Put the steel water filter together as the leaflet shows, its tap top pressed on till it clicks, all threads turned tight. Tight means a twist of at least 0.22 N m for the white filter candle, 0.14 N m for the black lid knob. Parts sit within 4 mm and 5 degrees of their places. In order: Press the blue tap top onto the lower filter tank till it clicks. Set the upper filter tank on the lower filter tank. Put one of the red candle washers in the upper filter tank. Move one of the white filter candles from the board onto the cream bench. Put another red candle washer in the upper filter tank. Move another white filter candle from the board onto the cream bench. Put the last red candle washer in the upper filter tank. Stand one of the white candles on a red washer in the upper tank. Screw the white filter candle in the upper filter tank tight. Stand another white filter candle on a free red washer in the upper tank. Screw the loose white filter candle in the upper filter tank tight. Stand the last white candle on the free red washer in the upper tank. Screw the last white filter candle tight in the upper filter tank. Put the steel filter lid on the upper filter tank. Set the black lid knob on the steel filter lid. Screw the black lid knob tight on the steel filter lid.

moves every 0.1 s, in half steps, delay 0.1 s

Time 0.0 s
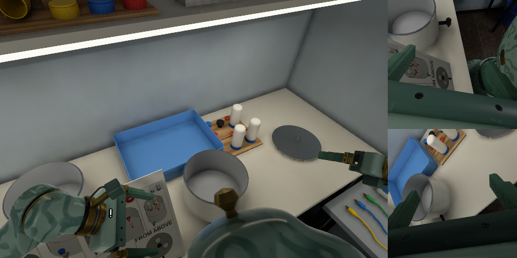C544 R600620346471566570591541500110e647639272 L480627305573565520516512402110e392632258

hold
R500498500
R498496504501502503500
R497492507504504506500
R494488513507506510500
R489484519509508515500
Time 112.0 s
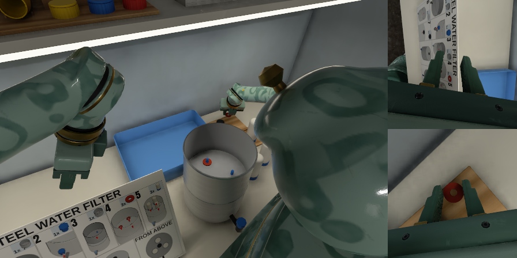C544 R551684475501588547600500498031e584602393 L443591311458590497475492596028e430542249

hold
hold
hold
R499494498 L502494499
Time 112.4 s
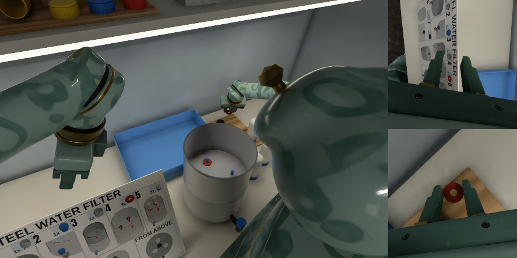C544 R552682475501588547600500498031e584602393 L443591311458591497475492596028e430542249

R499480498e500486497 L500482497e503484498
R500462500e500476493 L502466496e506466495
R500450500e501466492 L502452496e510454493
R502452499503500500500e502466493 L503452498e509458496
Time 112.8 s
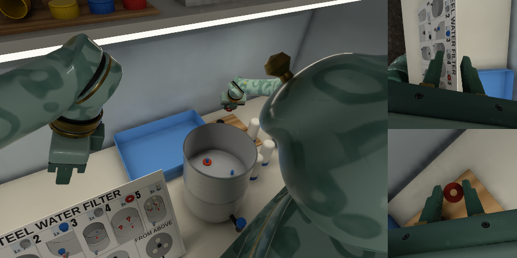C544 R551675475501588547600500498031e585597392 L443584310458590497475492596028e432536248

R500460500e498470491 L502460499e506462498
R500460500500500500500e493470490 L500460500e505460496
R500458500e490468490 L500460500e506458498
R499458498e490466490 L500458500e506458498
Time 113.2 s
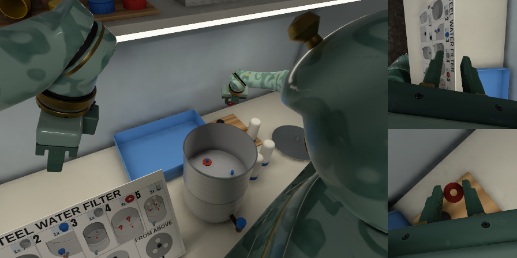C544 R551665475501588547600500498031e584590391 L443574310458591497475492596028e433527247

R499462498e488468491 L500460500e505460496
R502468499e486472491 L500468500e503464498
R500480500e479482489 L498480501e500472500
R500492500
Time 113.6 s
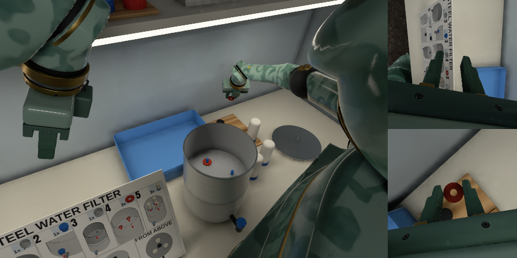C544 R552660475501588547600500498031e580584388 L443568311458591497475492596028e434520247

L499500498
hold
hold
hold
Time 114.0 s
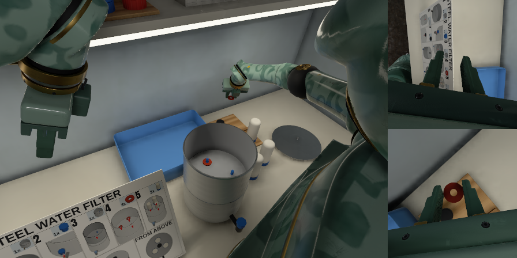C544 R551660475501588547600500498031e580584388 L443568311458591497475492596028e434520247

R500470497 L502498499
R498440491
R497418470497506500500
R494408446496514501500
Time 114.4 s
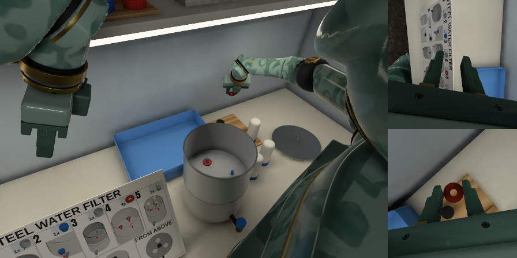C544 R551649472502588547600500497031e589576391 L443568311458591497475492596028e434520247

R488416421493520500500
R482434401493526500500
R480452387493530500500
R479464383494532499500
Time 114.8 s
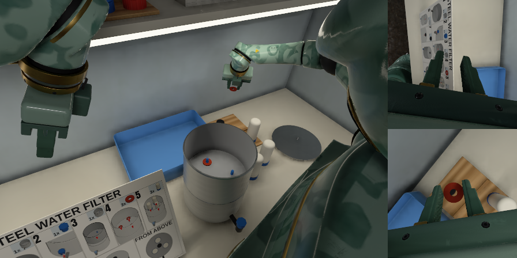C544 R547634453508590544598501479031e600565391 L443568311458591497475492596028e434520247

R478470381494532499500
R478472381494532499500
R478470381496532498500
R476470380498532497500
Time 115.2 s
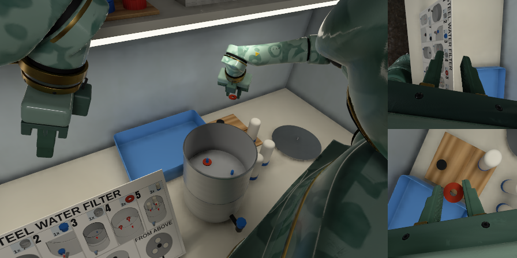C544 R542628428518590539590501457031e600560391 L443568311458591497475492596028e434520247

R476470380499532498500
R478470381499532498500
R478470381498532497500
R476470380499532496500
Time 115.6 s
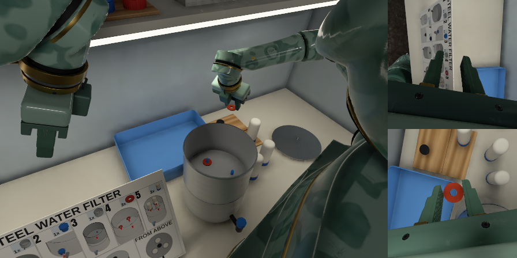C544 R536621403527590533578500437031e592556391 L443568311458590497475492596028e434520247

R475480381502532496500
R476494383502532496500e418494495
R481530396502528496500e425514494
R484568417502524496500e431546492
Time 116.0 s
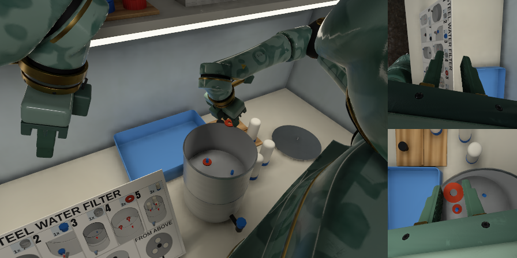C544 R531621379536589529562500421031e576556391 L443568310458591497475492596028e434520247

R489596446
R495606474498506501500
R500590490
R500562497
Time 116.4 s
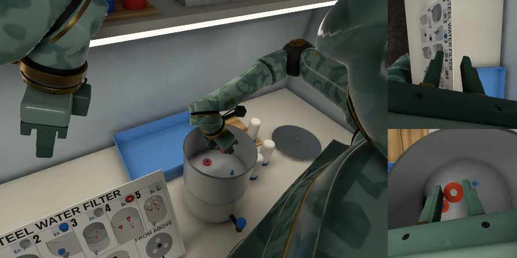C544 R530642371539588526556499417031e569570389 L443568311458591497475492596028e434519247

R499532498
R499510498
hold
hold
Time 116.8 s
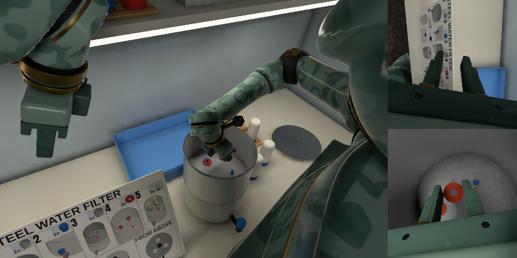C544 R530646371539588526556500417031e569573389 L443568310458591497475492596028e434519247

R519510483
R536522465
R539528463
R530528470
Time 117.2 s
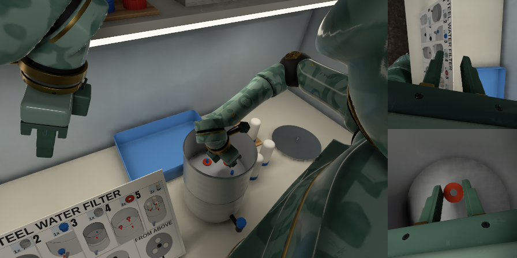C544 R535650366538588526556500417031e571577389 L443568310458591497475492596028e434519247

R517518482
hold
R502500499
hold
hold
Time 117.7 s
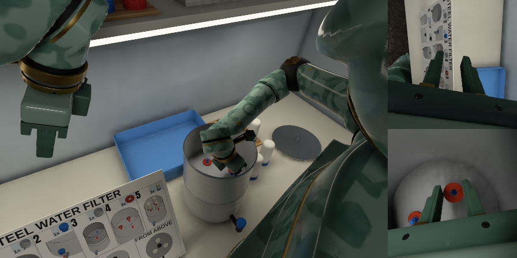C544 R537652364539588526556500417031e572579388 L443568311458591497475492596028e434519247

R500504497
R502512496
R502518496
R500520497
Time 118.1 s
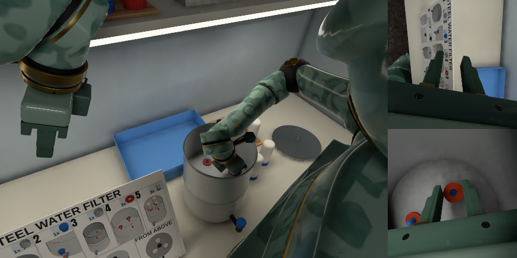C544 R538654363539588526556500417031e571580388 L443568311458591497475492596028e434519247

R502522496
R500520497
R500512497
hold
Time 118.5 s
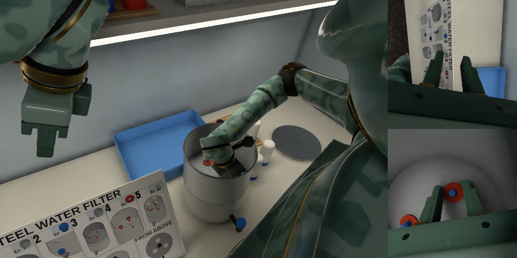C544 R538659363539588526556500417031e571583387 L443568311458591497475492596028e434519247

hold
R500500497500500500510
R500500497500500500509
R500498500
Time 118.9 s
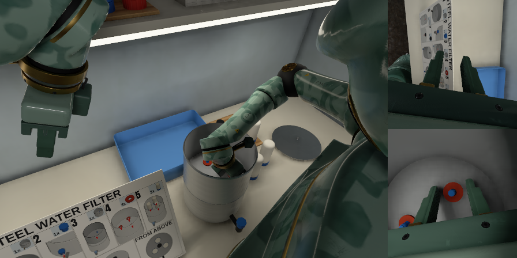C544 R538659363539588526556500417040e571583387 L443568311458591497475492596028e434519247

hold
hold
hold
R498472501
R492446509
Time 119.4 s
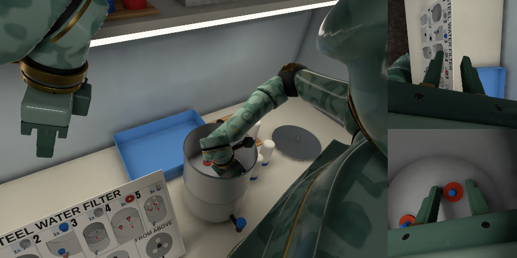C544 R538658363539588526556500417040e571581388 L443568311458591497475492596028e434519247

R471432527
R453426544
R461406535
R489392516497496500504
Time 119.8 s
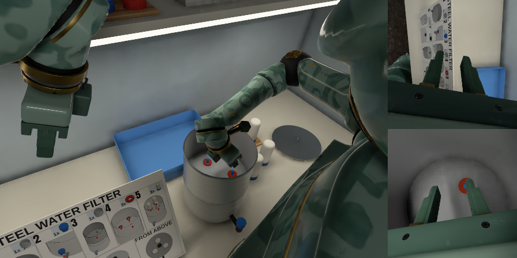C544 R531642370539589526556500417040e569569389 L443568311458590497475492596028e434519247

R521396511488482501500
R543414517478466501505
R554442522472456503500
R558462526471450505504
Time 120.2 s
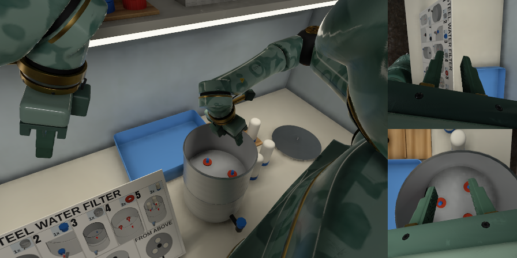C544 R535622373532592522570492429049e584556392 L443568310458591497475492596028e434519247

R558478526472448506500
R557484525473448508505
R558492524477448510500
R559498525478446511505
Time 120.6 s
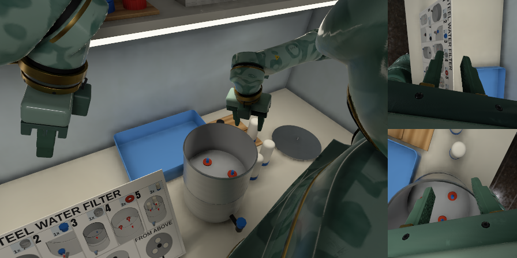C544 R548617379520597513592486463058e609555388 L443568311458591497475492596028e434519247

R558506526480446513500
R554518524482446513504
R551544524484446512500
R547572522487452512500
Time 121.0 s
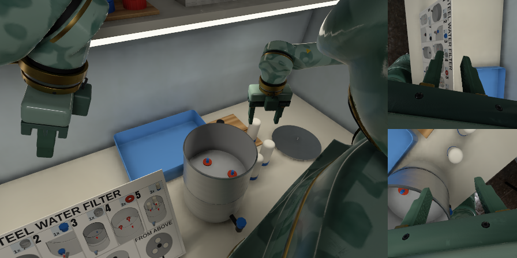C544 R560620384506600505600494504067e630560379 L443568311458591497475492596028e434519247

R532596516492468509500
R516610508496486505500
R504616502500494503500
R499610498
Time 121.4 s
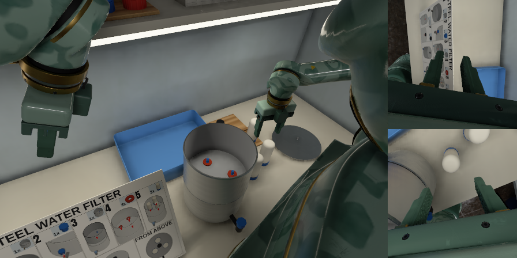C544 R566645388500600499597500525067e633565377 L443568311458591497475492596028e434519247

R499588498
R499562498e477510515
R500532497e484502509
R499508498
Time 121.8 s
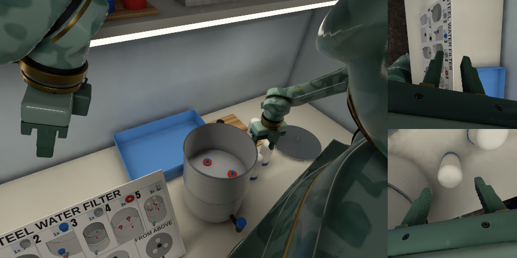C544 R566659387500600500597500525067e628567380 L443568311458590497475492596028e434519247

hold
hold
R497524500500502500500
R494548499
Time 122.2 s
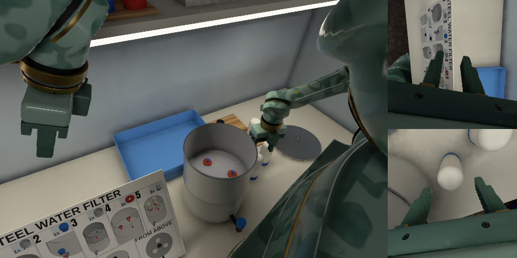C544 R566661387500600500597500524067e627568381 L443568310458590497475492596028e434519247

R494560499
R497560500
R499550498
R500538500
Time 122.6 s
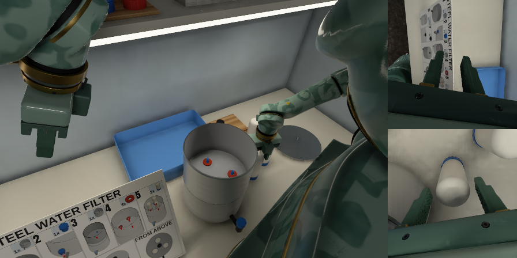C544 R565674387501600500597500524067e620573383 L443568311458590497475492596028e434519247

R500520500
hold
hold
R502498499501500502460
